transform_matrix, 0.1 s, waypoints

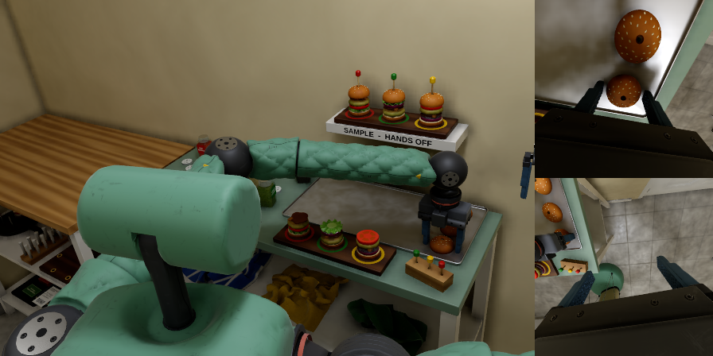R 547 -595 237, 0 0 -100, -26 -97 0, 110. L 669 -399 17, 0 0 -100, -39 -92 0, 68. Camera -365 -278 817, 83 24 -49, 21 -97 -12
right matrix: 0.967 -0.255 0.000 0.547 -0.255 -0.967 0.003 -0.595 0.000 -0.003 -1.000 0.237; gripper: 0.110
left matrix: 0.923 -0.385 0.001 0.669 -0.385 -0.923 0.001 -0.399 0.001 -0.001 -1.000 0.017; gripper: 0.068

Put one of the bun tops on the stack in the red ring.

right matrix: 0.968 -0.251 0.000 0.548 -0.251 -0.968 0.003 -0.596 0.000 -0.003 -1.000 0.236
left matrix: 0.923 -0.385 0.002 0.670 -0.385 -0.923 0.001 -0.399 0.002 -0.001 -1.000 0.018; gripper: 0.044
